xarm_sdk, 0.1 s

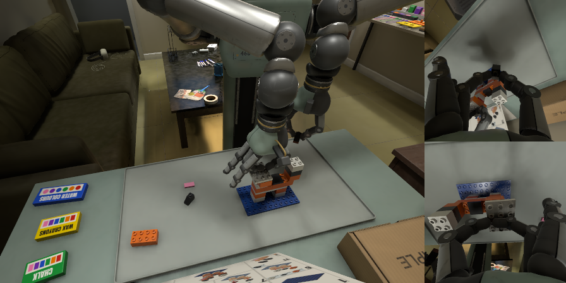R 555 -63 127, 1 0 -100, 21 -98 1, 2, tips 0 -17 128, 23 86 141, 0 3 126, -23 90 139. L 447 61 157, -2 -5 -100, 50 86 -6, 9, tips 0 14 144, 23 -89 140, 0 -12 146, -23 -82 144. Base. Camera 936 -195 560, -76 1 -65, 4 100 -3
right.set_servo_cartesian([554.6, -62.9, 126.5, 179.7, -0.3, 12.3])
right.set_gripper_position(15)
right.move_thumb(0.0, -16.9, 127.7)
right.move_index(23.0, 86.4, 140.8)
right.move_middle(0.0, 3.0, 126.4)
right.move_ring(-23.0, 89.9, 139.5)
left.set_servo_cartesian([447.3, 61.1, 157.4, -176.7, 0.5, 149.9])
left.set_gripper_position(59)
left.move_thumb(0.0, 14.5, 144.0)
left.move_index(23.0, -88.7, 140.3)
left.move_middle(0.0, -11.9, 145.7)
left.move_ring(-23.0, -82.0, 143.8)
base.move(0.0, 0.0, 0.0)

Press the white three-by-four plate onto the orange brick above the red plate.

right.set_servo_cartesian([555.3, -64.7, 118.9, 179.6, -0.3, 12.2])
right.set_gripper_position(5)
right.move_thumb(0.0, -14.7, 127.7)
right.move_index(23.0, 82.5, 143.0)
right.move_middle(0.0, 4.4, 128.6)
right.move_ring(-23.0, 91.6, 138.7)
left.set_servo_cartesian([447.4, 60.9, 157.4, -176.8, 0.4, 149.9])
left.set_gripper_position(0)
left.move_thumb(0.0, -8.9, 132.7)
left.move_index(23.0, -89.1, 140.2)
left.move_middle(0.0, 25.8, 119.9)
left.move_ring(-23.0, -81.7, 144.0)
base.move(-0.1, 0.0, 0.0)
